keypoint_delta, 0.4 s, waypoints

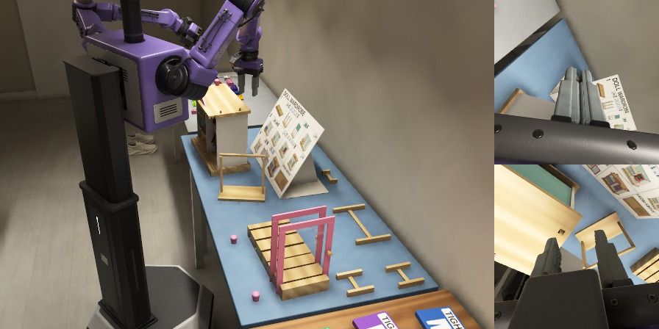R 8 623 1673, 0 100 0, 90 0 -43, 42. L -161 577 2076, 80 60 7, 56 -69 -46, 4. Base. Camera 962, 0 49 87, 100 -1 0

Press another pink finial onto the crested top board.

R498499500501500499501500499 L499501500504496498499502502 B443506369
